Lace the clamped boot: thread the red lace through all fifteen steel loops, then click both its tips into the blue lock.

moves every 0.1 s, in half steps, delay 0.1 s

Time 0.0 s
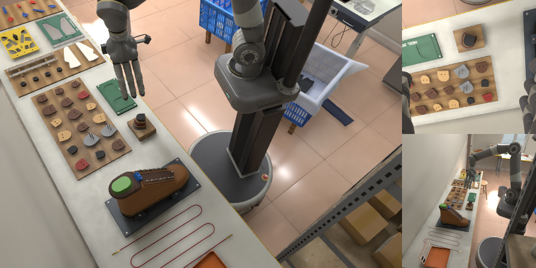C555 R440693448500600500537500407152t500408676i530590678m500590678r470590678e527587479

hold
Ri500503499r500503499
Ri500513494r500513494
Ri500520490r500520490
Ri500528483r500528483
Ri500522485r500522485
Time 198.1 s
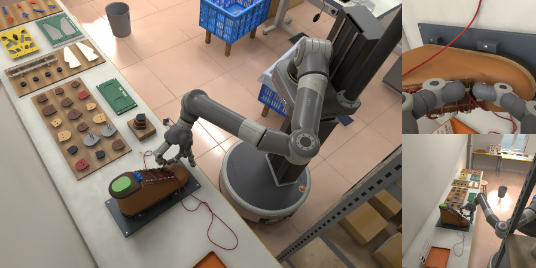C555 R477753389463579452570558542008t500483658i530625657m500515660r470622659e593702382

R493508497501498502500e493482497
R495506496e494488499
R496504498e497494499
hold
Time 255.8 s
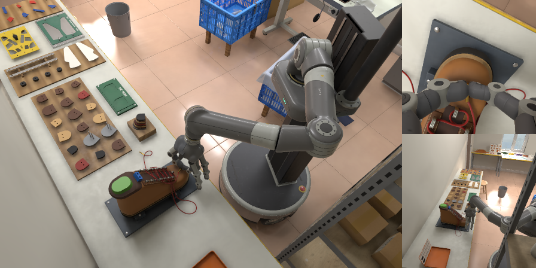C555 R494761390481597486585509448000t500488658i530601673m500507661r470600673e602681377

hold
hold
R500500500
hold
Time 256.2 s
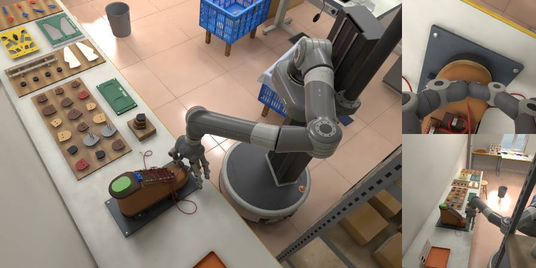C555 R495763391482597486585509448000t500488658i530601673m500507661r470600673e602681377

Rt500502499m500497498
Rt500500501m500499500
Rt500498500m500502500
Rt500497500m500503500
Rt500495500i500504498m500507500r500504498
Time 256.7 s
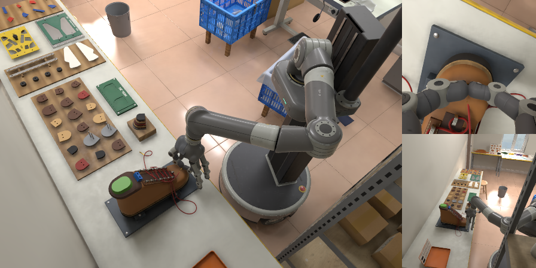C555 R495763391481597486585509448000t500488659i530601673m500508661r470600673e602681377

Rt500498499i500512493r500512493
Ri500512493m500504500r500512493
hold
Ri500505497r500505497
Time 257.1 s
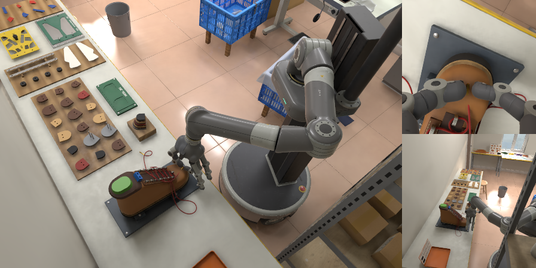C555 R495763391482597486585508448006t500484658i530611667m500514661r470611667e602681377

Ri500507495r500508495
R498498497i500509493m500500499r500509493
R493496490i500508493r500508494
R490494485i500506495r500504496
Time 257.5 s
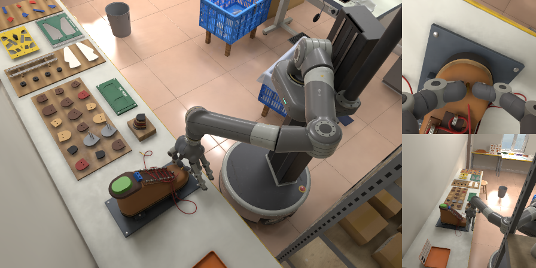C555 R494763391482597486585508448006t500485658i530618663m500514661r470620662e602681377

R489494483r500503497
R489496483i500502498r500505496
R491496482r500503497
R492498488
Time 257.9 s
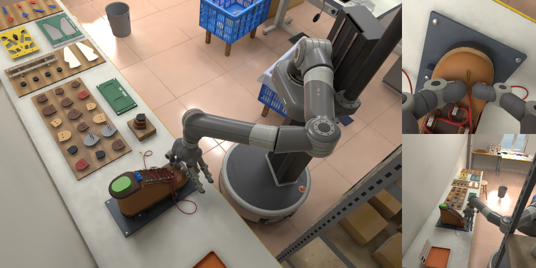C555 R492761387482597486585508448006t500485658i530624658m500514660r470620661e601681378

R496502493r500505496
R497504499r500505496
hold
Rr500504496
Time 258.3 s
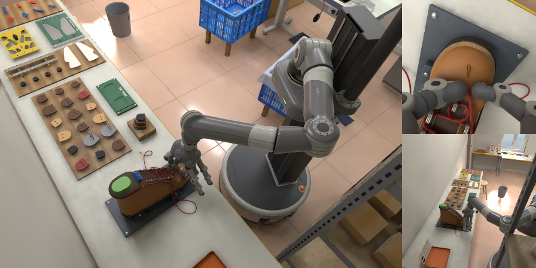C555 R491762385482597486585508448006t500485658i530624657m500514660r470622659e600680378

Rr500502498
Rm500499500
Rt500505500m500495500
hold
hold
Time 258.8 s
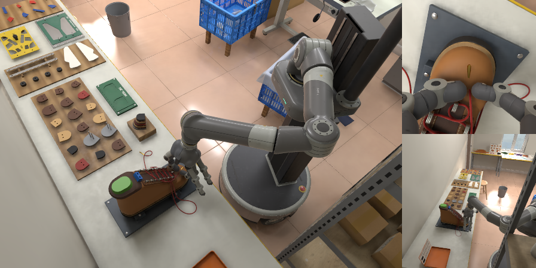C555 R491762385482597486585508448004t500485658i530624657m500513660r470624657e600680378

Rt500501500m500499500
Rt500501499i500498502m500497499r500498502
Rt500502499i500493506m500495498r500493506
Ri500493506
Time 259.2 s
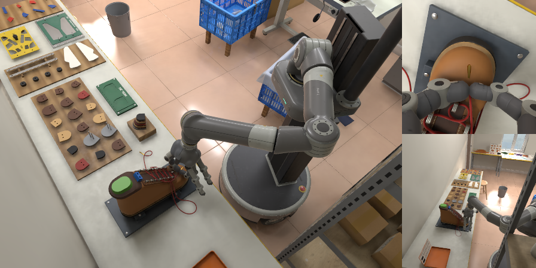C555 R491762385482597486585508448000t500488658i530624657m500510660r470624657e600680378

Rt500502499i500492506r500492506
R504488499499500498500i500492506r500492506
R512468497496502498500i500492506r500492506e504480499
R524448482487508492500i500492505m500496498r500492505e506452501
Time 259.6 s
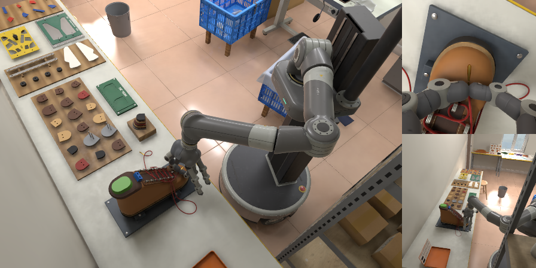C555 R491761385482597486585508448000t500489658i530616664m500508660r470616664e600680378

R538438460477516484500i500492505r500493505e503422505
R549430444469524475500i500493504r500494503e499398513
R559422430462528468500i500493504r500495503e500382522
R565416424458530465500e507380529
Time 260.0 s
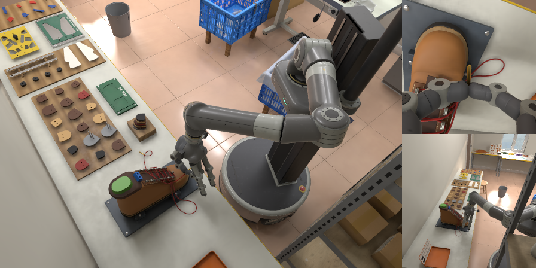C555 R499748377490595472578490438000t500489658i530606671m500508660r470606671e602664379

R568414422456530466500r500496502
R570414420455530465500
R567412420456530462500e515396548
R562408423457528461500e511408550
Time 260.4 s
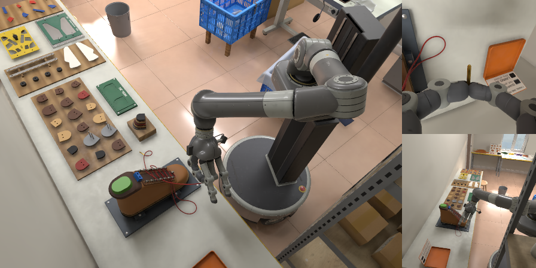C555 R515729360503582443555451432000t500489658i530601673m500508660r470601673e605639386

R560402427461524459500e506412556
R555396430461518456500e493416562
R548392435464514452500e480426564
R539386439465508447500e468434564
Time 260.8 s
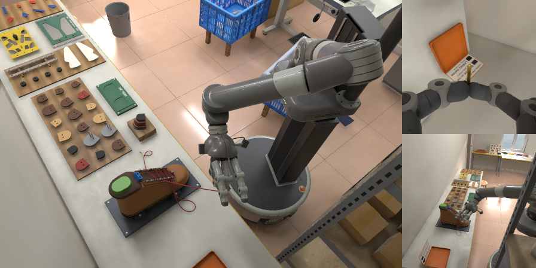C555 R528707343512560421522420444000t500489658i530601673m500508660r470600674e607619398

R536382442466502445500e457446562
R531378446468498444500e455456559
R530378447470496443500e456466550
R528378448470496443500e461476543
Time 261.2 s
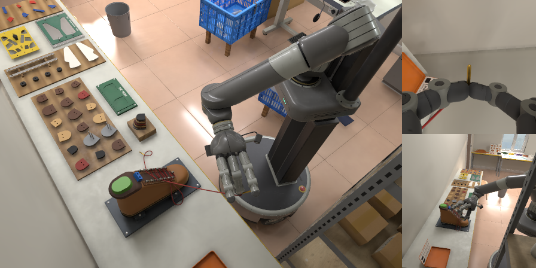C555 R537681330527531409484408464000t500489658i530601673m500508660r470600674e599607412

R528378448470496443500e468482535
R530376447468496444500e477486530
R530378447468496444500e484490523
R529384450470496443500e492492517
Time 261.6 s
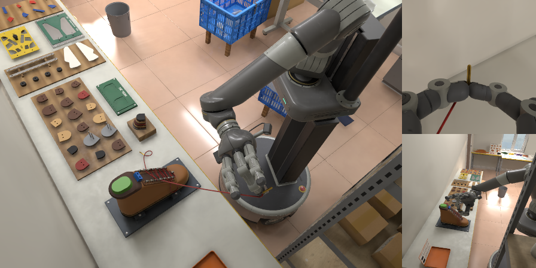C555 R544653318536497407447417482000t500489658i530601673m500508660r470600674e593602420

R529392452470498448500e498492511
R527404458477498458500e506492508
R525422465483498471500e511494505
R525440472489500483500e515494505
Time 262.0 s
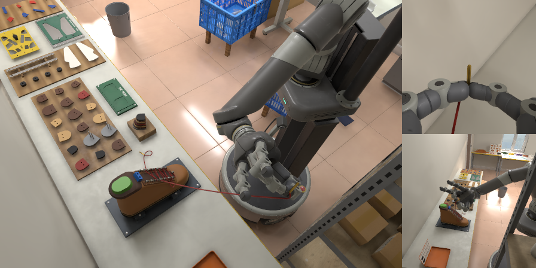C555 R550629308531466411420441495000t500489658i530601673m500508660r470600674e593600423

R523454477
R519468485
R508486494
hold
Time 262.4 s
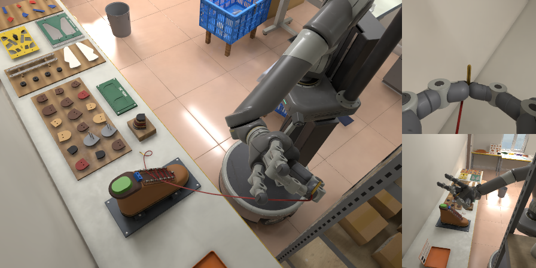C555 R555618303529460413416446497000t500489658i530601673m500508660r470600674e596598425

R500502500499500498500
hold
hold
hold
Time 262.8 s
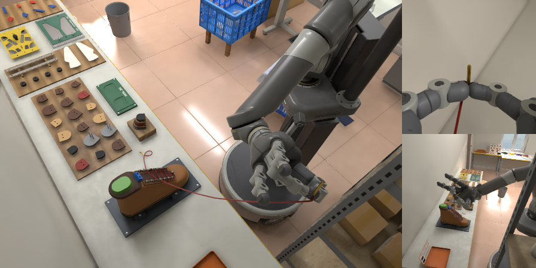C555 R555618303528459413415447497000t500489658i530601673m500508660r470600674e597598425

R493522507504506517500
R485548517508510533500
R480570525509514547500
R477584530511518557500i500501499r500501499e511504488
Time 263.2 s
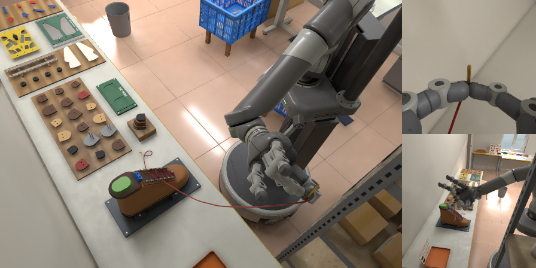C555 R554623304529465411422437499000t500489658i530601673m500508660r470600674e597598424

R476594533512520566500i500502499r500502499e521506484
R479598533514520568500m500497498r500503498e523506485
R476600533514522568500i500502499e527506482
R474600534515522569500e532508476
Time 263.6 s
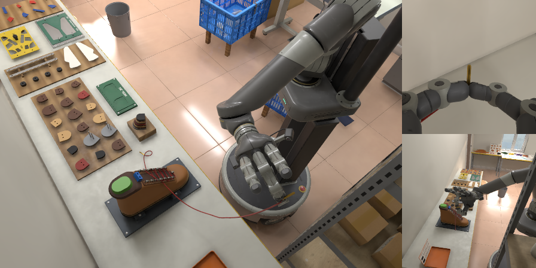C555 R549641310528484405455411502000t500489658i530602673m500508660r470602673e600600422

R476602533515522569500e536514471
R476602533515520569500i500501499r500502499e539522465
R476602533517510570500e534532456
R475600531522500569500e525542447
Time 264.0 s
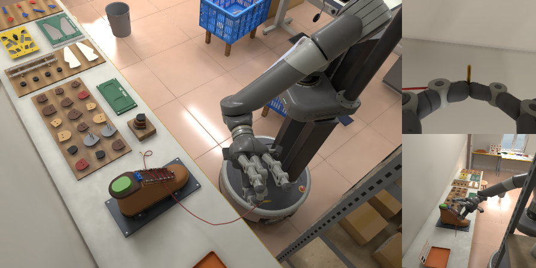C555 R544664317515505401506400496000t500489658i530603672m500508660r470603672e608603415

R472602530525494567500e522550442
R473602532529490565500e524558439
R476602533530488567500e530568437
R473600532530486567500e535578436
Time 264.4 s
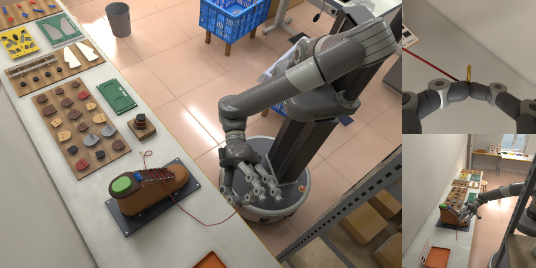C555 R537690325507530405561423481000t500489658i530604671m500508660r470605671e613614403

R469596533531484566500e536586438
R463588531530484564500e534592442
R454578535530480564500e525596447
R445568536532476560500e517600453
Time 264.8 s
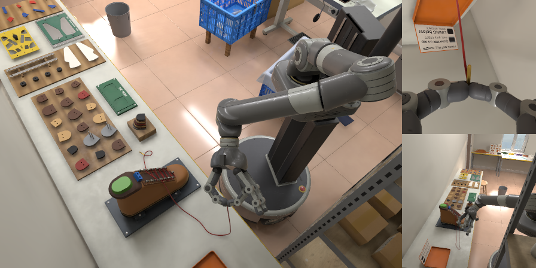C555 R529712333498551414592468478000t500489658i530604671m500508660r470605671e619632389

R434558538536474558500
R425548540535472556500
R418534542537468552500
R410524542540466550500e461590480
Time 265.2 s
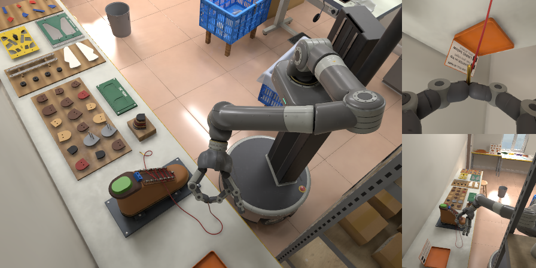C555 R517724340488567426599511494000t500489658i530604671m500508660r470605671e619654380

R407516540539466548500e455588486
R407512540539466544500e454586492
R409508541536470541500e448580498
R413510543533474536500e452568503
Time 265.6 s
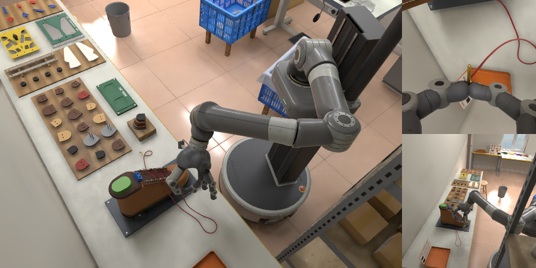C555 R494730351477581446583546533000t500489658i530604671m500508660r470605671e609673377

R430512546521482525500e454546506
R444512546509492513500e455528508
R455512544502498506500e462516508
R466518539
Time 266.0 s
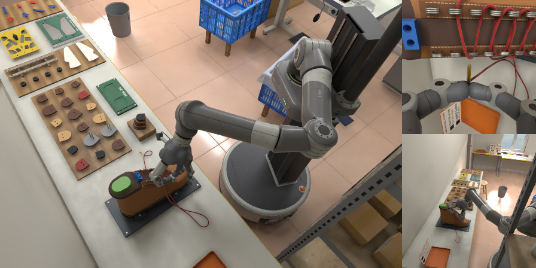C555 R478733361468584456567553553000t500489658i530604671m500508660r470605671e597683378

R474520529
R480518520
R489510509
hold
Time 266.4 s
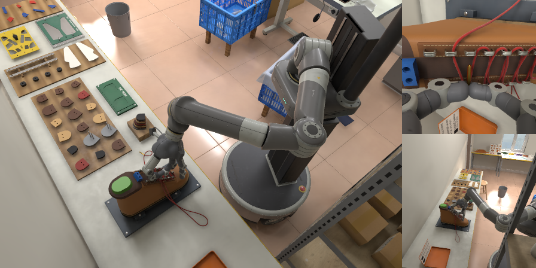C555 R472737367468584456566553553000t500489657i530604671m500509660r470605671e591685380

hold
hold
hold
hold
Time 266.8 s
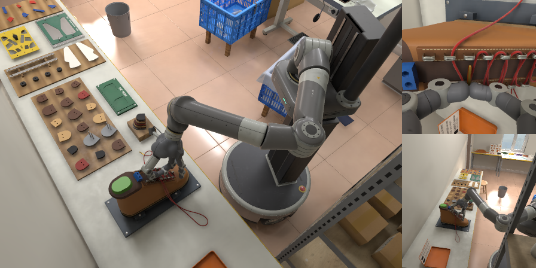C555 R471737368468584456566553553000t500489657i530604671m500509659r470605671e590685380

hold
hold
hold
hold
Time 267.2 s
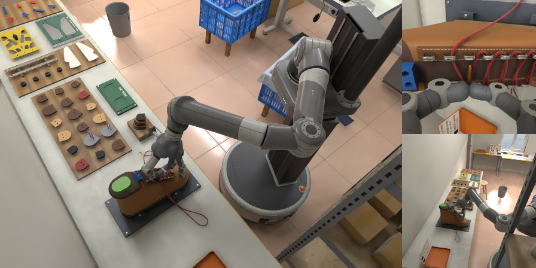C555 R471737368468584456566553553000t500489657i530604671m500509659r470605671e591685380

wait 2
R493504500
R488506503
R486506507499502503500
R489504509500500507500
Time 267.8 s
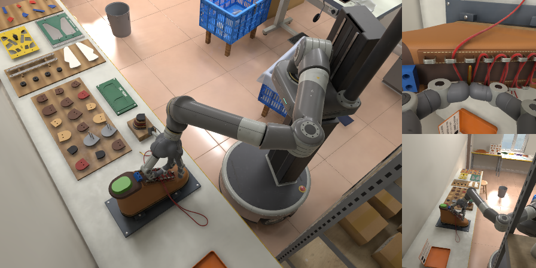C555 R470737368468584456566553553000t500489657i530604671m500509659r470605671e589686380

R492500513498500508500
R490502514498498508500
R489504512499498510500
R492504510503500512500
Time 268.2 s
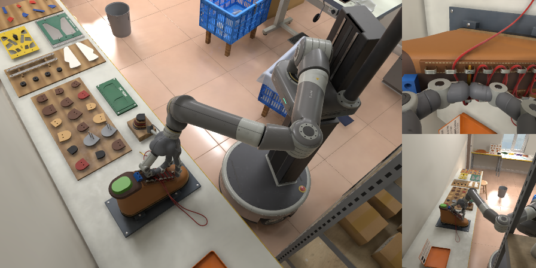C555 R468738371463582455563557553000t500489657i530605670m500509659r470605671e589688380

R496502508508508516500
R498502504514514517500
R499500503509510511500
R499500503503504505500i500501500m500497499r500501500e508520502
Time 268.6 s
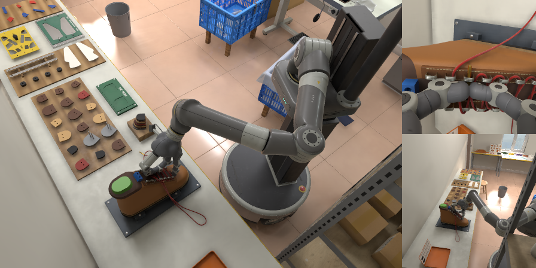C555 R466739372453580462559560553000t500489657i530604671m500509659r470605671e595696380

Ri500502499r500501499
R498500501i500501500
hold
Rt500500499i500505497m500499499r500505497
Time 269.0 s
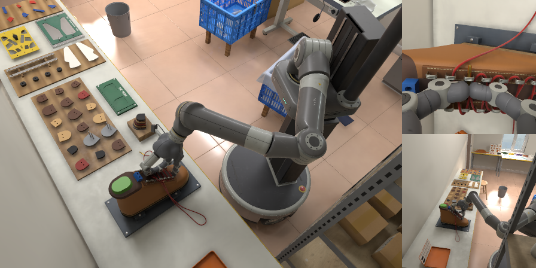C555 R466739372450579464559561553000t500489657i530606670m500509660r470605671e597698380

Rt500497500i500513491m500503500r500508495
Rt500495500i500516489m500506500r500514491
Rt500494501i500514489m500506501r500513491
Rr500513490
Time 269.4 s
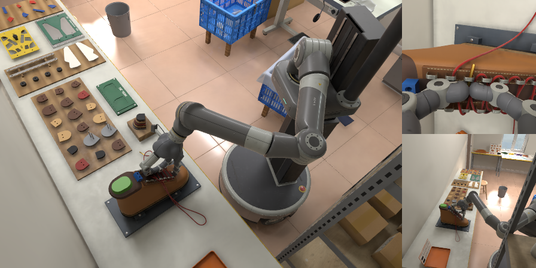C555 R466739372450579464559561553000t500487657i530617663m500511659r470613666e597699380

Rt500495502r500507494
hold
R499500503m500502501
R503494508499500498500t500497501
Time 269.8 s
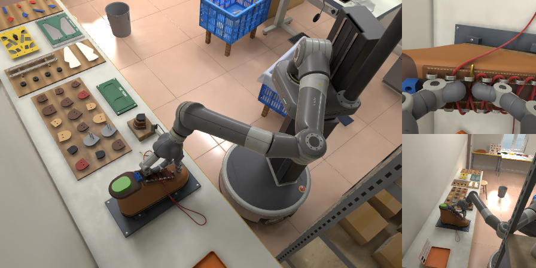C555 R466738372450579464559561553007t500483658i530625657m500514660r470625657e597699380

R506488513497500495500t500498501
R500488522493498486500
R493492526487496477500t500501500m500499500
R487496528483496475500t500502499
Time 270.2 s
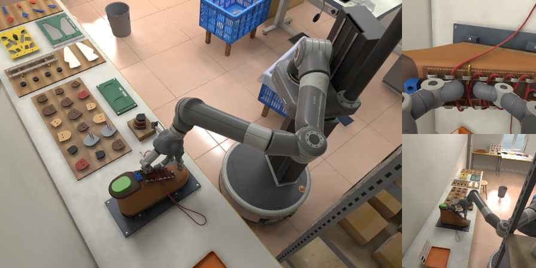C555 R467737374452580463560560552011t500481659i530625657m500515661r470625657e594694380

R486496526483498475500
R492496517490498485500
R498498504497498495500
hold
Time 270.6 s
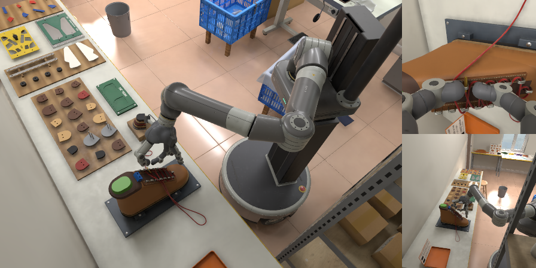C555 R465736380468582453570554547009t500482658i530625657m500514660r470625657e581681383

hold
hold
hold
hold
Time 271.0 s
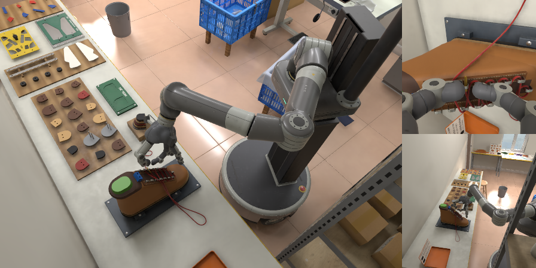C555 R465736380468582453570554547009t500483658i530625657m500514660r470625657e581681383

R493508497497496499500
R487514494496492501500
R487514494496494501500
R492510496
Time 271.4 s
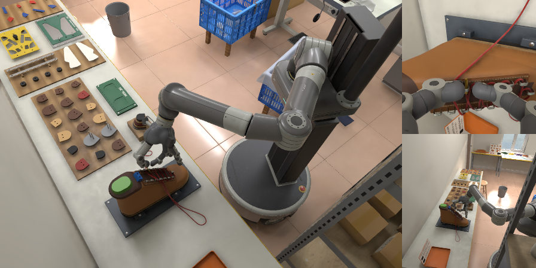C555 R464738379470581450568555548009t500483658i530625657m500514660r470625657e579681384

R494508494
R495508496500500500500
hold
Rt500500501
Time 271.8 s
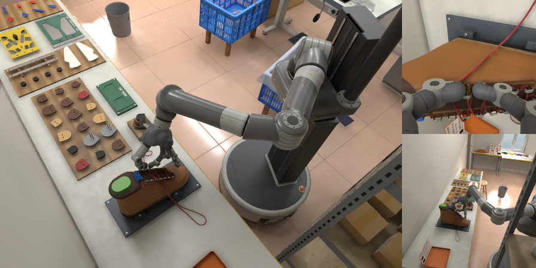C555 R462739378470581449568555549008t500483657i530625657m500514660r470625657e577682384

hold
Rt500500502
Rt500499502m500499500
Rt500504501m500495500
Rm500495500
R499506498t500504501m500495500
Rt500503501m500494500
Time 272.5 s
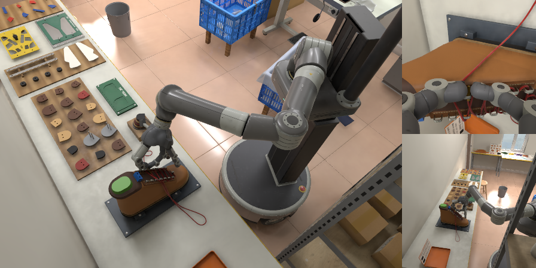C555 R462739378470581449568556548001t500486657i530625657m500511661r470625657e577682384

Rt500503501m500494500
Rt500500501m500497499
Rt500501500i500498502m500495497r500498502
Rt500502499i500493506m500494496r500493506
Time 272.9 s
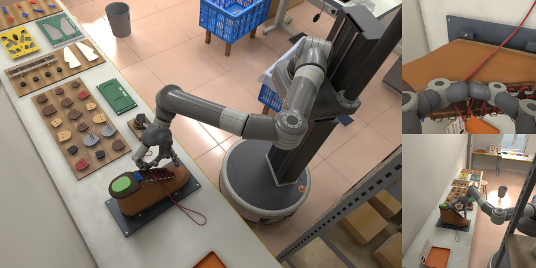C555 R462739378470581449568556548000t500488658i530625657m500508662r470625657e577682385

R498500501503498498500i500493506r500493506e491504504
R496496508506498494500i500492506r500492506e487498506
R492494513512502497500i500492506r500492506e489506505
R487492520518506502500i500492506r500492506e506518498
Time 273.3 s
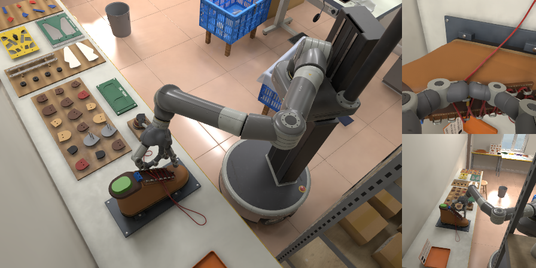C555 R461739379472582450568553550000t500488658i530618663m500508661r470618663e575682385

R487496523523510509500i500492505m500495497r500492505
R484496523528512513500
R488496515521510510500i500496502r500496502
R496498508i500498501r500498501
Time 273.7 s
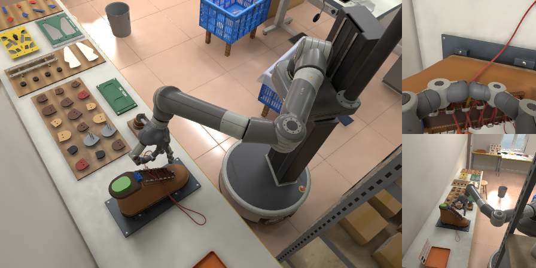C555 R458738384465588467569548554000t500488658i530608669m500507661r470608669e578688384

R499500503501502502500r500498501
Ri500499501
Ri500499501r500499501
R503498501
